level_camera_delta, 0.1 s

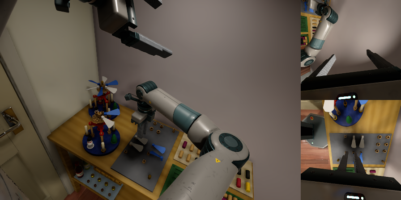R 37 628 502, 2 100 -1, 56 0 83, 22. L 38 106 416, 69 44 58, -24 -61 75, 128. Base. Camera 1610, 8 63 77, 99 -12 0

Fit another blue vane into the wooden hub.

R561539484501498501500 L500500500 B500500500
